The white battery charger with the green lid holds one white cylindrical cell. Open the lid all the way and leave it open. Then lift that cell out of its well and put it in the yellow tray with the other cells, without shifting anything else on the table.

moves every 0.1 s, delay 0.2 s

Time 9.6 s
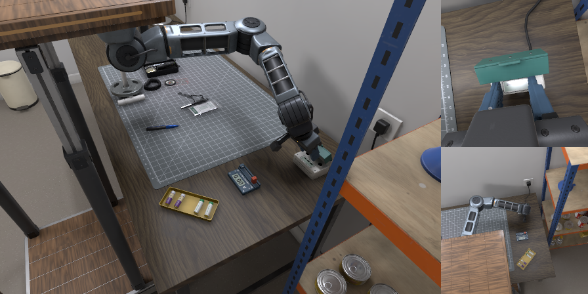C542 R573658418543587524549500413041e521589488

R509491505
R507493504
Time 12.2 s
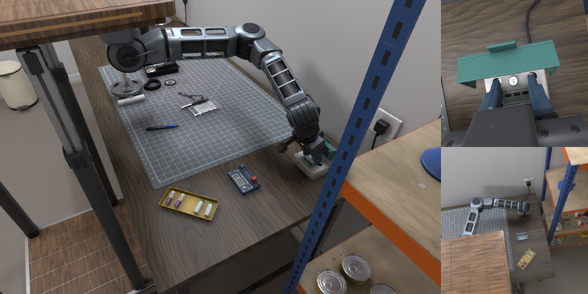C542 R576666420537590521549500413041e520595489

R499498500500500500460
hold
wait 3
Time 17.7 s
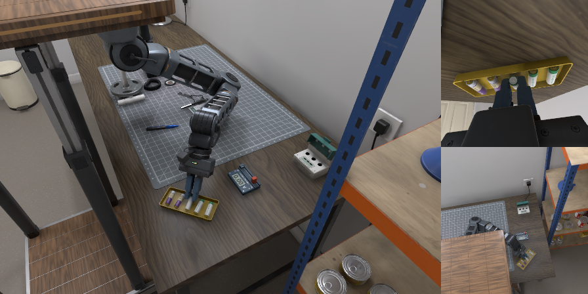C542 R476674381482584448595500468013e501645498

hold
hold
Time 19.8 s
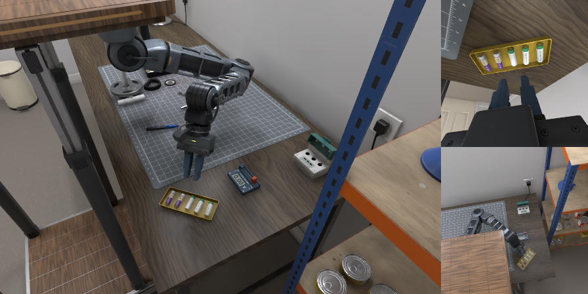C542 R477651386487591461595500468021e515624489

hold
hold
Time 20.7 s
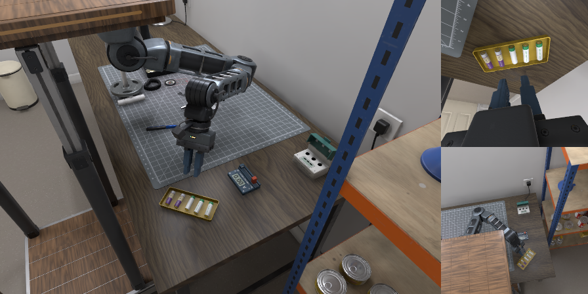C542 R477650386486591461595500468021e515623489

done
